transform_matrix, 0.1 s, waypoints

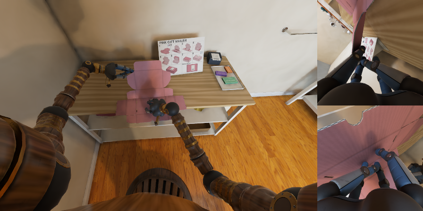R 628 144 824, 46 54 -70, 50 49 71, 0, tips 0 26 162, 35 1 188, -1 35 190, -29 6 189. L 826 347 949, 34 -84 -42, -16 39 -91, 0, tips 0 -26 162, 28 -6 189, -1 -35 190, -32 -4 190. Base. Head 8 55. Camera 106 13 1608, 57 8 -82, 14 -99 0
right matrix: -0.733 0.498 0.463 0.628 0.679 0.493 0.544 0.144 0.043 0.713 -0.700 0.824; gripper: 0.000; thumb: 0.000 0.026 0.162; index: 0.035 0.001 0.188; middle: -0.001 0.035 0.190; ring: -0.029 0.006 0.189
left matrix: -0.926 -0.156 0.343 0.826 -0.377 0.389 -0.841 0.347 -0.002 -0.908 -0.419 0.949; gripper: 0.000; thumb: 0.000 -0.026 0.162; index: 0.028 -0.006 0.189; middle: -0.001 -0.035 0.190; ring: -0.032 -0.004 0.190
base: 0.000 0.000 0.000
head: 0.140 0.959

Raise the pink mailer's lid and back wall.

right matrix: -0.666 0.489 0.562 0.627 0.746 0.432 0.508 0.147 0.006 0.758 -0.653 0.813; thumb: 0.000 0.027 0.161; index: 0.040 0.005 0.189; middle: -0.001 0.032 0.190; ring: -0.040 -0.015 0.190
left matrix: -0.940 -0.146 0.307 0.801 -0.340 0.401 -0.851 0.332 0.001 -0.904 -0.427 0.963; thumb: 0.000 -0.027 0.161; index: 0.035 -0.009 0.190; middle: -0.001 -0.033 0.190; ring: -0.031 -0.004 0.189
head: 0.143 0.959
